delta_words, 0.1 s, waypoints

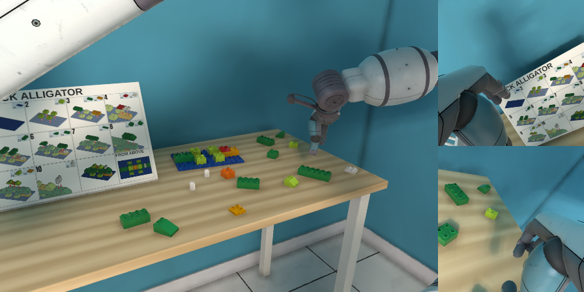R 311 403 989, -4 100 1, 38 1 93, 26, tips 24 26 133, 25 91 135, 9 54 93. L -412 65 672, 0 100 0, 53 0 -85, 119, tips 21 14 152, 30 -130 154, 6 -130 154. Base. Camera 1199, 0 37 93, 100 -1 0

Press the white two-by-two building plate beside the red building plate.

R right 95 down 14 near 24 cw 13 tipright 1 open 1t500500500i500501500m500500499 L left 1 down 1 tipaway 0 B500500500
